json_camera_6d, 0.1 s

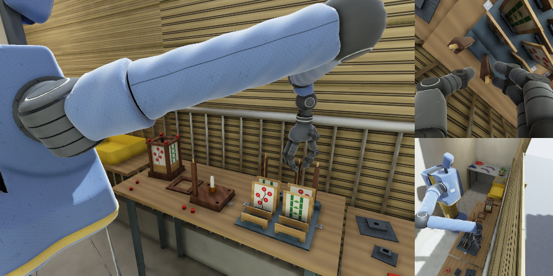R 382 109 959, 4 95 31, -98 10 -19, 32, tips 0 -28 176, 15 27 178, -15 27 178. Base. Camera 595, -4 -95 -31
{"arm": {"position": [0.382, 0.109, 0.959], "rotation": [0.214, 0.297, -0.931, -0.976, 0.100, -0.193], "gripper": 0.032, "thumb": [0.000, -0.028, 0.176], "index": [0.015, 0.027, 0.178], "middle": [-0.015, 0.027, 0.178]}, "base": [0.000, 0.000, 0.000]}

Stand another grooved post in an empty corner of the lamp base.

{"arm": {"position": [0.381, 0.109, 0.958], "rotation": [0.215, 0.298, -0.930, -0.976, 0.101, -0.193], "gripper": 0.028, "thumb": [0.000, -0.025, 0.176], "index": [0.015, 0.023, 0.178], "middle": [-0.015, 0.024, 0.178]}, "base": [0.000, 0.000, 0.000]}
